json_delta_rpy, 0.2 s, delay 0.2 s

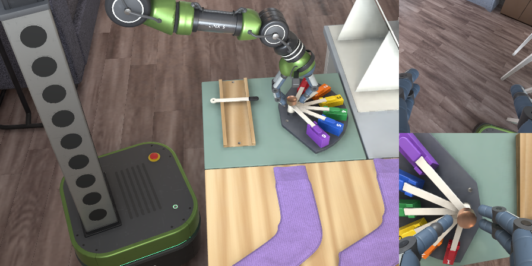R 478 -353 846, -3 2 -100, -90 42 4, 35, tips 0 -27 145, 12 26 146, -12 26 147. L 311 420 991, 69 13 -71, 18 -98 0, 126, tips 0 75 145, 12 -74 147, -12 -74 147. Base. Camera -58 -1256 1780, 20 67 -71, 93 -35 -7

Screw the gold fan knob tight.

{"right": {"position": {"x": -0.2, "y": 0.0, "z": 0.4}, "rotation": {"roll": 0.0, "pitch": 0.1, "yaw": -2.5}, "grip": 0.15, "thumb": {"thumb_x": 0.0, "thumb_y": 3.8, "thumb_z": -2.0}, "index": {"index_x": 0.0, "index_y": -1.7, "index_z": -1.0}, "middle": {"middle_x": 0.0, "middle_y": -1.9, "middle_z": -1.1}}}
